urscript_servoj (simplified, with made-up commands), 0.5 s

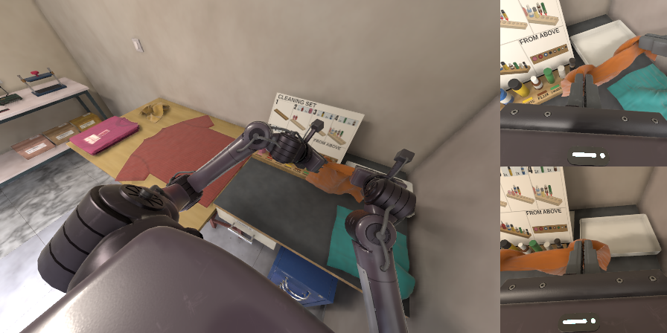R joints 19 3 -36 110 38 -66 -10, 613 -36 236, 86 13 -50, 15 -99 0, 3. L joints 28 32 -19 117 -63 -49 -102, 580 105 233, 73 -36 -58, -43 -90 0, 2. Torso joints 815. Base. Head 38 48. Camera 118 50 644, 52 41 -75, 62 -79 0
right: servoj([0.3393, 0.0465, -0.6345, 1.9244, 0.6604, -1.1558, -0.1764])
right: rq_move(249)
left: servoj([0.4801, 0.5586, -0.3263, 2.0413, -1.0967, -0.8485, -1.7731])
left: rq_move(250)
set_torso([0.815])
set_base([0.000, 0.000, 0.0000])
set_head([0.6667, 0.8407])

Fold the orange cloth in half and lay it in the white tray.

right: servoj([0.4177, 0.0551, -0.4052, 1.8261, 0.5898, -1.1670, -0.1714])
right: rq_move(247)
left: servoj([0.7268, 0.3073, -0.5743, 1.7577, -0.9116, -1.0022, -1.8854])
left: rq_move(248)
set_torso([0.814])
